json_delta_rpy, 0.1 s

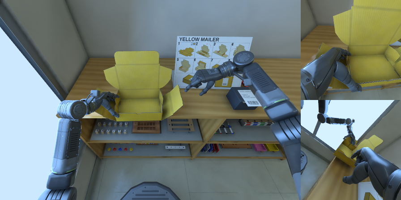R 521 -212 134, -2 37 -93, -6 93 37, 49, tips 15 3 124, 15 90 126, 6 44 74, -10 40 66, -21 40 60. L 495 168 65, 15 -63 -77, -98 -21 -1, 96, tips 15 21 118, 22 -103 125, 2 -113 123, -12 -101 121, -28 -99 105. Base. Head 0 47. Camera 87 -1 571, 66 0 -75, 0 -100 0

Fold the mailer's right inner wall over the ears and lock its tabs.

{"right": {"position": {"x": 0.0, "y": -2.3, "z": -7.1}}, "left": {"position": {"x": 0.0, "y": -0.3, "z": 0.0}}}
